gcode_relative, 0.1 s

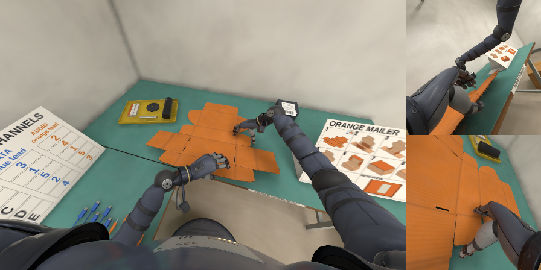R 599 -186 26, -14 -4 -99, 54 83 -11, 96, tips 15 -13 123, 21 103 125, 3 108 125, -12 107 122, -28 104 102. L 354 -51 112, 28 -61 -74, -40 63 -67, 48, tips 16 -15 124, 21 -77 125, 4 -78 125, -12 -78 122, -28 -80 109. Base. Head 5 52. Camera 123 6 631, 62 5 -78, 8 -100 0

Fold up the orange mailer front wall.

T1 M100 (middle) 0.8 -0.9 -0.3
T2 G91 G1 X10.8 Y-1.0 Z17.1 A0.6 B0.4 C2.3 S43.0
T2 M100 (thumb) -1.1 -1.5 0.1
